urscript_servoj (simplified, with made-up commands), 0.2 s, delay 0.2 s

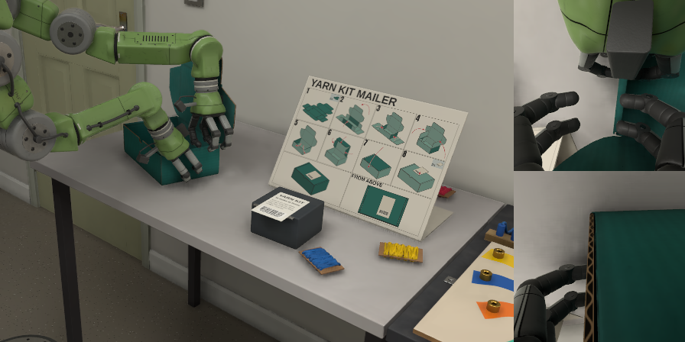R joints -16 -6 15 89 151 80 86, 539 -89 16, 50 4 -86, 1 100 5, 5, tips 18 -11 128, 18 9 128, -18 10 128, -18 -12 128. L joints -28 42 14 34 158 103 85, 585 -119 84, -1 -19 -98, 1 98 -19, 45, tips 18 30 128, 18 -31 131, -18 -31 131, -18 29 128. Torso joints 772. Base. Camera -149 -1330 642, 54 74 -40, 82 -57 5
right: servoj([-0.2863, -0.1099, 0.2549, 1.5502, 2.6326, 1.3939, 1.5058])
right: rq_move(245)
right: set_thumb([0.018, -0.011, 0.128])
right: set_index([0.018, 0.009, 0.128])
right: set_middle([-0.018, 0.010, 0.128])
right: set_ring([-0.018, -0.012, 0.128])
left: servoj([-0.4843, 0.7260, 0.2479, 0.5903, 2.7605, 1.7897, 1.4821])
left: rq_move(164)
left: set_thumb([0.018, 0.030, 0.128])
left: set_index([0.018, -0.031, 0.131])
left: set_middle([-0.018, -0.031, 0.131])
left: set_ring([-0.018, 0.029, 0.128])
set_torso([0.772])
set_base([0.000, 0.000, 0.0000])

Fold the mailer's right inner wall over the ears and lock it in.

right: servoj([-0.2914, -0.1070, 0.2407, 1.5353, 2.6364, 1.3683, 1.5276])
right: rq_move(255)
right: set_thumb([0.018, -0.004, 0.124])
right: set_index([0.018, -0.003, 0.121])
right: set_middle([-0.018, -0.002, 0.121])
right: set_ring([-0.018, 0.000, 0.122])
left: servoj([-0.4785, 0.7447, 0.2131, 0.5699, 2.7954, 1.7484, 1.4826])
left: rq_move(155)
left: set_thumb([0.018, 0.034, 0.133])
left: set_middle([-0.018, -0.031, 0.130])
left: set_ring([-0.018, 0.036, 0.134])
set_torso([0.771])
set_base([0.000, 0.000, -0.0002])
